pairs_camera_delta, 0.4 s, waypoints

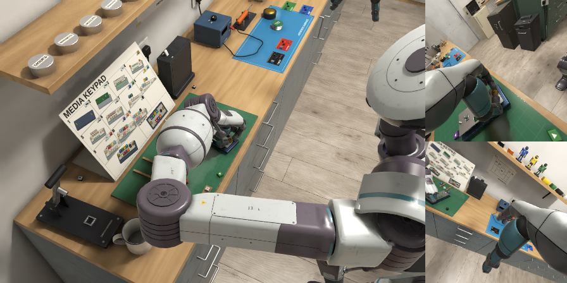R 480 -443 1278, -1 64 77, -86 -40 32, 119, tips 21 -14 152, 30 130 154, 6 130 155. L 62 -1 1382, -1 66 75, -76 48 -44, 7, tips 24 -39 133, 27 -76 135, 9 -55 80. Camera 1097, 1 -64 -77

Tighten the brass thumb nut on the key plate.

R: position x=+0 y=+0 z=+1 rotation rx=+0.0 ry=+0.1 rz=-0.1 thumb thumb_x=+0 thumb_y=+0 thumb_z=+0 index index_x=+0 index_y=+0 index_z=+0 | L: position x=-1 y=+1 z=-1 rotation rx=+1.2 ry=-17.2 rz=-20.4 grip=-1 thumb thumb_x=+0 thumb_y=+0 thumb_z=+0 index index_x=+0 index_y=-1 index_z=+0 middle middle_x=+0 middle_y=+1 middle_z=+7
